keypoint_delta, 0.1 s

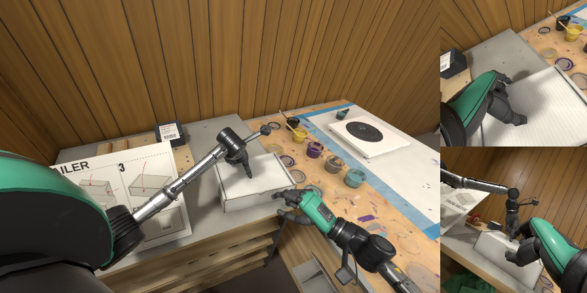R 156 492 292, -63 61 49, -33 -78 54, 19, tips 15 23 124, 15 71 125, 6 43 74, -10 40 66, -22 39 60. L 78 520 466, 34 94 -6, 24 -15 -96, 57, tips 16 3 124, 15 -96 125, 6 -44 74, -10 -40 66, -22 -40 59. Base. Head 29 40. Camera 603, -1 67 74, 100 2 0

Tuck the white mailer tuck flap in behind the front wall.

R500500500502504498499497503t500499500i500500500m500500499r500500500l500500500 L501502499497503505499500497t497499500i500501500m500500499r500500500l500500499 B500500500
